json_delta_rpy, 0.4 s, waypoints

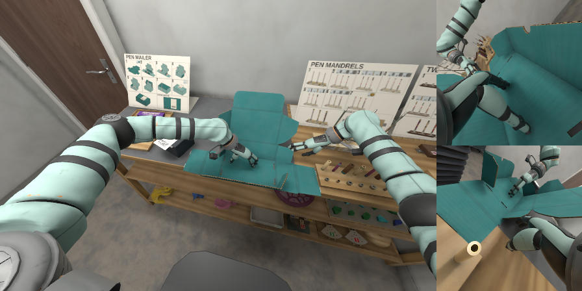R 597 -226 862, 1 1 -100, -4 100 1, 51, tips 8 46 99, 17 110 90, 3 110 91. L 510 24 852, 9 -3 -100, -1 100 -3, 81, tips 12 9 104, 18 -86 105, 3 -88 105. Base. Camera 146 20 1355, 65 19 -74, 24 -97 -3

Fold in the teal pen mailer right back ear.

{"right": {"position": {"x": -30.6, "y": 5.9, "z": 14.1}, "rotation": {"roll": -1.5, "pitch": -1.0, "yaw": 0.2}, "grip": 0.61, "thumb": {"thumb_x": 0.8, "thumb_y": 2.1, "thumb_z": -1.4}, "index": {"index_x": 0.6, "index_y": -0.1, "index_z": -0.4}, "middle": {"middle_x": -0.2, "middle_y": 0.2, "middle_z": -0.1}}, "left": {"position": {"x": 0.1, "y": 1.8, "z": -9.0}, "rotation": {"roll": 0.4, "pitch": 0.3, "yaw": -0.1}, "thumb": {"thumb_x": 1.1, "thumb_y": -0.1, "thumb_z": 0.1}, "index": {"index_x": 0.2, "index_y": -2.7, "index_z": -1.1}, "middle": {"middle_x": 0.2, "middle_y": -0.9, "middle_z": 0.3}}, "base": {"forward": -0.1, "left": -0.2, "turn_left": 0.0}}
